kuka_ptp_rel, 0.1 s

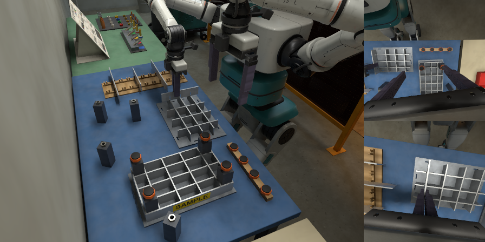R joints 112 33 -109 121 -77 75 -89, 357 -106 77, 0 0 -100, 14 99 0, 4. L joints -28 135 58 104 132 -97 49, 373 235 299, 0 0 -100, 0 100 0, 128. Torso joints 305. Base. Camera 777 705 687, -37 -67 -64, -87 48 0

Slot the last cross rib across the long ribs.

R: PTP_REL {A1 -0.64, A2 -0.09, A3 -0.43, A4 0.08, A5 -0.87, A6 -0.48, A7 0.26}
R: GRIP(0.0)
